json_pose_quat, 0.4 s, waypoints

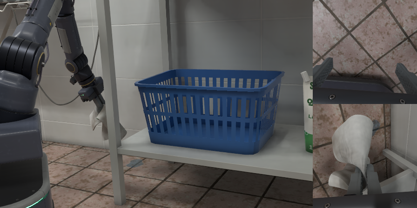R 445 -479 300, 12 -41 -90, 60 -70 39, 7. L 442 -48 307, 0 0 -100, 0 -100 0, 110. Camera -1184 -254 689, 94 -26 -23, -28 -96 -6
{"right": {"position": [0.445, -0.479, 0.300], "rotation": [0.218, 0.921, 0.322, -0.011], "gripper": 0.007}, "left": {"position": [0.442, -0.048, 0.307], "rotation": [0.001, -1.000, 0.000, 0.001], "gripper": 0.110}}

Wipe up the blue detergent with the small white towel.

{"right": {"position": [0.501, -0.546, 0.244], "rotation": [0.227, 0.919, 0.322, -0.010], "gripper": 0.008}}
